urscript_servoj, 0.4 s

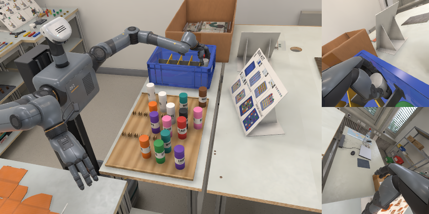R joints 76 119 -56 96 -85 78 -150, 482 -478 1228, -1 1 -100, 87 -49 -1, 96, tips 17 -13 122, 29 106 123, 6 107 125, -18 107 121. L joints 45 88 -49 87 55 -73 96, 612 602 1028, 18 -4 -98, -26 -96 -1, 37, tips 17 -19 123, 26 -73 124, 6 -72 124, -13 -42 56. Torso joints 651. Camera 957 -864 1895, -33 70 -63, 93 36 -8
servoj([1.3206, 2.0735, -0.9817, 1.6766, -1.4868, 1.3578, -2.6097]) # right
rq_move(0) # right
set_thumb([0.017, -0.013, 0.122]) # right
set_index([0.029, 0.106, 0.123]) # right
set_middle([0.006, 0.107, 0.125]) # right
set_ring([-0.018, 0.107, 0.121]) # right
servoj([0.7886, 1.5339, -0.8610, 1.5150, 0.9617, -1.2752, 1.6817]) # left
rq_move(158) # left
set_thumb([0.017, -0.019, 0.123]) # left
set_index([0.026, -0.073, 0.124]) # left
set_middle([0.006, -0.072, 0.124]) # left
set_ring([-0.013, -0.042, 0.056]) # left
set_torso([0.651])

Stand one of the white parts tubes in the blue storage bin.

servoj([0.7710, 1.5240, -0.8660, 1.5115, 0.9469, -1.2565, 1.6960]) # left
rq_move(197) # left
set_thumb([0.018, -0.033, 0.120]) # left
set_index([0.026, -0.066, 0.123]) # left
set_middle([0.006, -0.066, 0.122]) # left
set_ring([-0.013, -0.043, 0.056]) # left
